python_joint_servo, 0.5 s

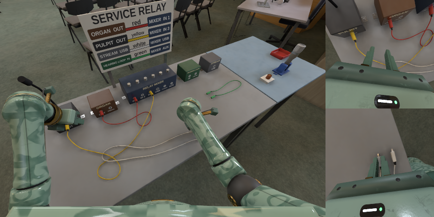R joints 22 0 -27 88 32 -135 141, 450 -181 32, 14 -41 -90, -94 -35 1, 9. L joints 9 15 14 123 72 -137 49, 418 352 145, 39 -1 -92, -1 -100 1, 31. Torso joints 408. Base. Head 0 52. Camera 118 0 618, 61 0 -79, 0 -100 0
right.servo_j([0.382, -0.004, -0.475, 1.532, 0.554, -2.353, 2.459])
right.gripper.move(0.009)
left.servo_j([0.157, 0.270, 0.237, 2.144, 1.254, -2.386, 0.851])
left.gripper.move(0.031)
torso.move(0.408)
base.move(0.000, 0.000, 0.000)
head.move(0.000, 0.909)

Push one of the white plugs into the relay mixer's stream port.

right.servo_j([0.441, -0.009, -0.499, 1.427, 0.540, -2.281, 2.447])
right.gripper.move(0.010)
